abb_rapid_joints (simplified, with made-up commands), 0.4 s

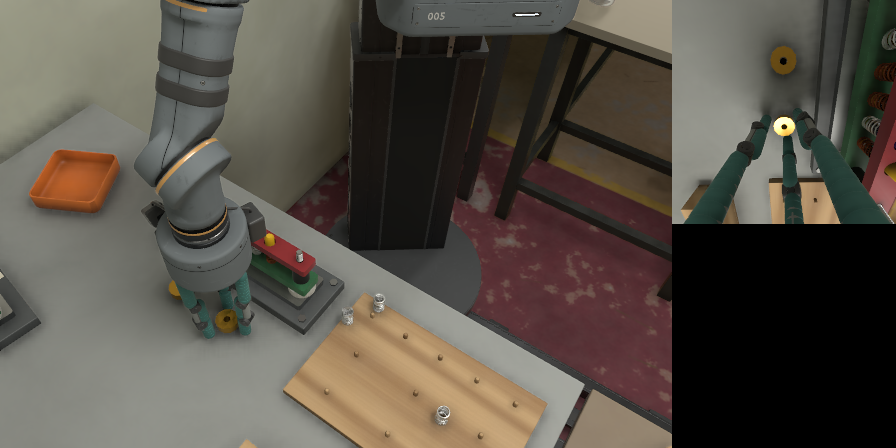R joints 48 -16 61 93 -8 31 -134, 507 -328 18, 0 0 -100, -100 -7 0, 40. Torso joints 840. Base. Camera 940 -192 737, -64 2 -77, 3 100 0
MoveAbsJ [47.6,-15.7,60.8,93.0,-7.7,30.6,-133.5], v10, fine, tool0;
g_MoveTo 40.4;
Set_torso [840.5];
Set_base [0.0,0.0,0.0];

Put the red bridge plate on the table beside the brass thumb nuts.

MoveAbsJ [47.6,-15.8,59.4,93.7,-8.0,31.4,-133.7], v20, fine, tool0;
g_MoveTo 44.7;
Set_base [0.1,0.1,0.0];
